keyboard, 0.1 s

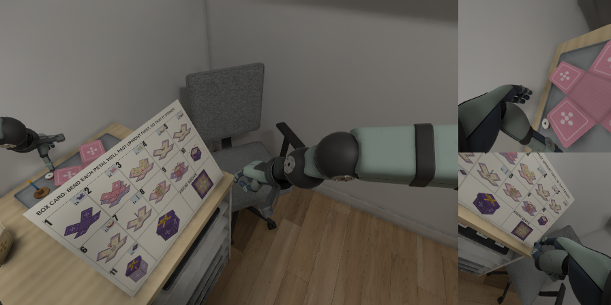R 60 458 307, 0 100 1, -62 0 79, 0, tips 28 66 79, 24 93 102, 5 34 54, -8 31 49. L -558 504 465, -4 100 -3, 52 0 -85, 81, tips 13 20 98, 17 -97 100, 3 -96 102, -10 -95 99. Base. Camera 611, 0 72 70, 100 0 0

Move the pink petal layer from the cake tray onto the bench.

L> a1 f7 s1 thumb 0 -2 1 middle 0 2 1 ring 0 1 1
